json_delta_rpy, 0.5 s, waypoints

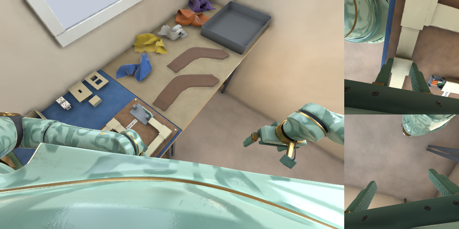R 277 -299 114, -1 0 -100, 0 100 0, 110. L 180 147 42, 0 1 -100, 52 85 1, 37. Base. Camera 92 8 646, 45 6 -89, 14 -99 0

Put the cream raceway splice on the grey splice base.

{"right": {"position": {"x": -0.1, "y": 0.0, "z": 0.0}}, "left": {"position": {"x": 0.1, "y": 0.7, "z": -17.7}, "rotation": {"roll": -0.5, "pitch": -0.1, "yaw": 0.0}, "grip": 0.24}}
